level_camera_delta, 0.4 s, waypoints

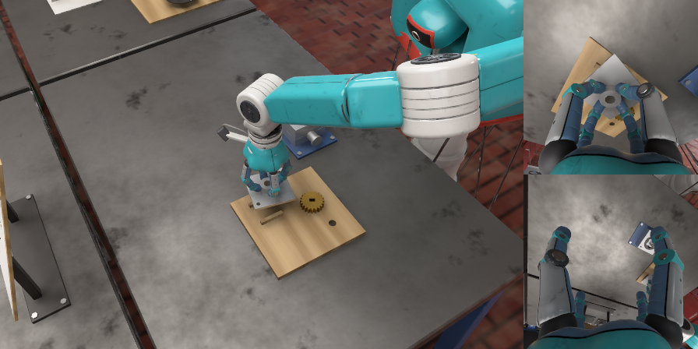R -59 466 952, 0 100 0, 21 0 -98, 126, tips 0 -73 123, 72 0 123, 0 72 123, -72 0 123. L -17 726 594, 0 100 -1, -34 1 94, 24, tips 0 18 123, 19 0 123, 0 -20 124, -19 0 123. Camera 800, -3 76 65, 100 4 0

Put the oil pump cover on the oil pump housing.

R500500500500500500500 L526470577500553500486t500487494i479500489m500521489r521500489
